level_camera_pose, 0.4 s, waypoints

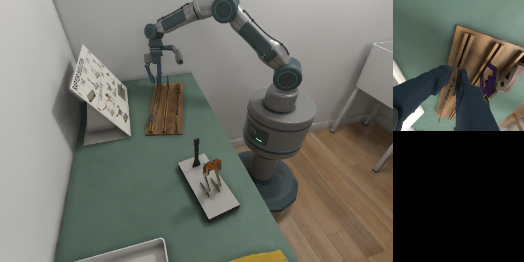R -207 593 1067, 1 94 -34, 100 0 4, 15. Camera 649, 0 66 75, 100 0 0
R448648517501594466600500504015

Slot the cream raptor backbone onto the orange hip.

R448649517501594466600500504000
